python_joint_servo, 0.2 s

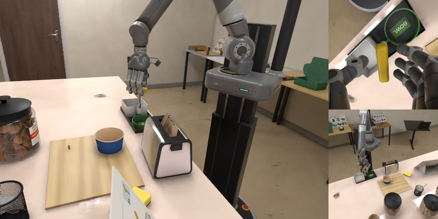R joints 55 21 -5 123 -9 42 -88, 282 -380 170, 0 0 -100, 96 27 -1, 54, tips 0 -43 176, 30 35 178, 0 35 178, -30 35 178. Torso joints 915. Base. Camera 1087 339 527, -75 -53 -40, -59 80 6
arm.servo_j([0.967, 0.371, -0.079, 2.145, -0.150, 0.726, -1.530])
arm.gripper.move(0.054)
arm.move_thumb(0.000, -0.043, 0.176)
arm.move_index(0.030, 0.035, 0.178)
arm.move_middle(0.000, 0.035, 0.178)
arm.move_ring(-0.030, 0.035, 0.178)
torso.move(0.915)
base.move(0.000, 0.000, 0.000)

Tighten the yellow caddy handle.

arm.servo_j([0.966, 0.371, -0.079, 2.145, -0.150, 0.726, -1.529])
arm.gripper.move(0.049)
arm.move_thumb(0.000, -0.041, 0.176)
arm.move_index(0.030, 0.035, 0.179)
arm.move_middle(0.000, 0.034, 0.178)
arm.move_ring(-0.030, 0.034, 0.178)
